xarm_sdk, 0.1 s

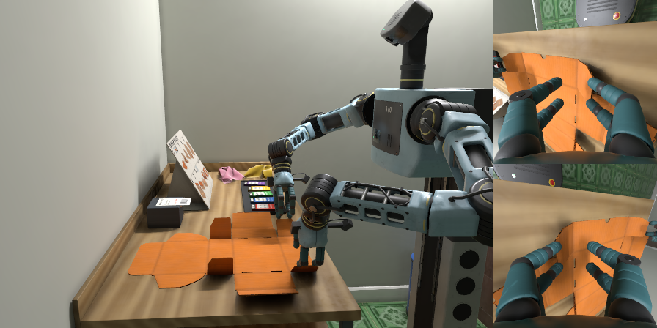R 391 -83 70, -2 53 -85, -3 85 53, 35, tips 18 -26 131, 19 25 131, -19 25 131, -19 -27 131. L 380 210 71, 2 -53 -85, -3 85 -53, 35, tips 19 26 131, 19 -25 131, -19 -25 131, -19 26 131. Base. Camera 555 1059 490, -3 -98 -22, -100 3 -1
right.set_servo_cartesian([390.5, -82.5, 69.6, 148.2, -0.1, -178.2])
right.set_gripper_position(269)
right.move_thumb(18.5, -26.4, 131.1)
right.move_index(18.6, 25.2, 130.7)
right.move_middle(-18.6, 25.2, 130.7)
right.move_ring(-18.6, -26.8, 131.3)
left.set_servo_cartesian([380.2, 210.1, 71.4, -148.0, 0.1, -178.0])
left.set_gripper_position(266)
left.move_thumb(18.6, 25.7, 130.7)
left.move_index(18.6, -25.5, 131.1)
left.move_middle(-18.6, -25.5, 131.1)
left.move_ring(-18.6, 25.8, 131.0)
base.move(0.0, 0.0, 0.0)

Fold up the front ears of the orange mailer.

right.set_servo_cartesian([389.3, -61.5, 80.8, 147.2, -0.1, -178.1])
right.set_gripper_position(224)
right.move_thumb(18.5, -20.6, 129.8)
right.move_index(18.6, 25.5, 130.8)
right.move_middle(-18.6, 25.5, 130.8)
right.move_ring(-18.6, -19.9, 130.1)
left.set_servo_cartesian([380.0, 189.9, 82.5, -147.0, -0.1, -178.1])
left.set_gripper_position(229)
left.move_thumb(18.6, 20.4, 130.3)
left.move_index(18.6, -25.4, 130.7)
left.move_middle(-18.6, -25.4, 130.7)
left.move_ring(-18.6, 21.6, 130.6)
base.move(0.0, 0.1, 0.0)
